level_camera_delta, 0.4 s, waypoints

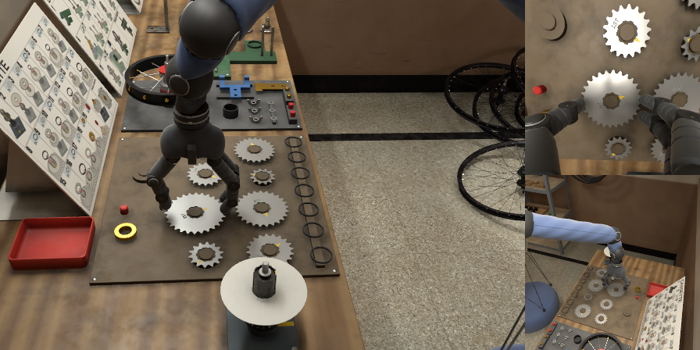R -97 686 788, 1 100 0, 100 -1 7, 91, tips 0 -57 177, 15 56 178, -15 56 178. Base. Camera 728, 3 62 79, 100 -4 0

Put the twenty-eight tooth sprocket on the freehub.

R500513502500500500501t500500500i500500500m500500500 B500500500
